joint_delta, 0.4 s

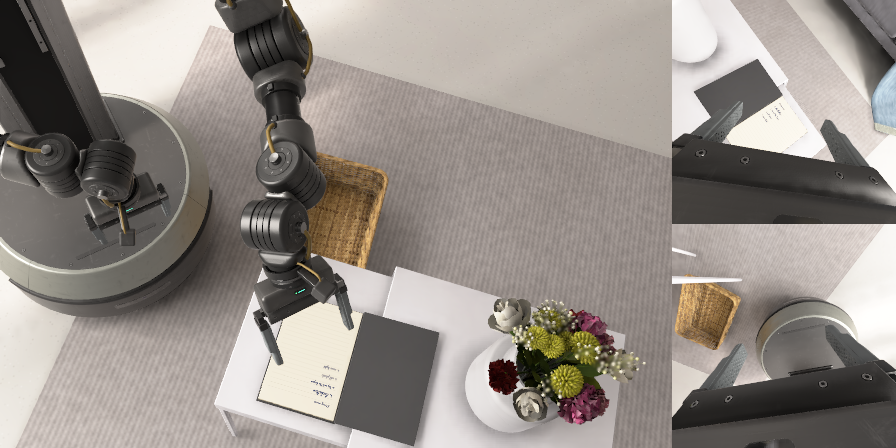R joints 5 -7 -48 85 -8 -94 56, 308 53 581, 0 0 -100, 0 -100 0, 110. L joints 30 17 -29 80 -23 -61 52, 669 217 713, 63 -1 -78, -2 -100 0, 110. Torso joints 679. Camera 872 53 1759, -31 25 -92, 48 87 8

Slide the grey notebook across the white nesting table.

R500500494505523496483500 L498500505505497496499500 T458
